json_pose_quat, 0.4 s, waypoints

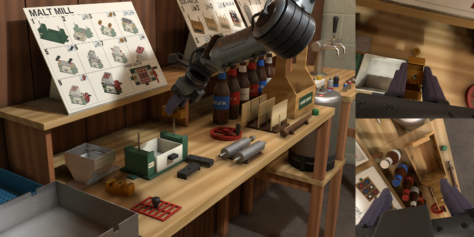R 396 -419 1174, 2 2 -100, -98 22 -2, 94. L 432 307 956, 61 1 -79, 1 -100 0, 30. Base. Camera -347 1329 1332, 57 -76 -30, -80 -60 0
{"right": {"position": [0.396, -0.419, 1.174], "rotation": [0.014, -0.624, 0.781, -0.002], "gripper": 0.094}, "left": {"position": [0.432, 0.307, 0.956], "rotation": [0.003, -0.946, -0.003, -0.324], "gripper": 0.030}, "base": [0.000, 0.000, 0.000]}

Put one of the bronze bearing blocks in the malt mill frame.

{"left": {"position": [0.433, 0.309, 0.948], "rotation": [-0.003, -0.946, -0.005, -0.323], "gripper": 0.000}}
